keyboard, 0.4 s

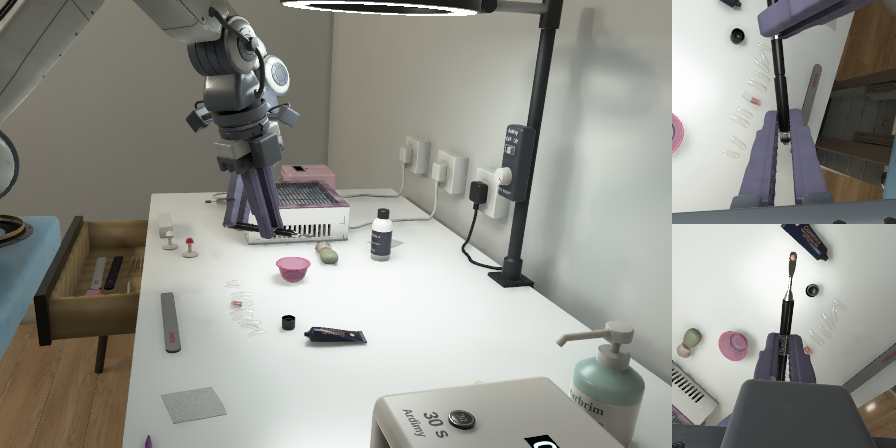R -78 246 749, 22 96 18, -61 28 -74, 9. L -136 260 810, -9 80 -59, -64 -50 -58, 10. Camera 1136, 1 30 95, 100 -5 0

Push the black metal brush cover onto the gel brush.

R> x8 L> d6 r1 s6 x10
